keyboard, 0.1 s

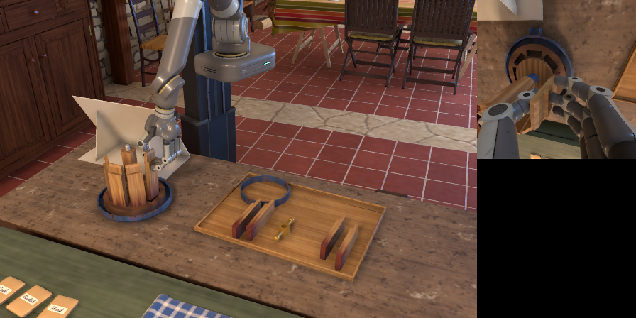R -284 785 1402, -20 98 0, 89 19 -41, 11, tips 0 -39 177, 30 4 174, 0 -4 167, -30 4 174. Base. Camera 957, -1 49 87, 100 2 0

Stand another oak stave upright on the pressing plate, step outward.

> d1 f1 w1 x11
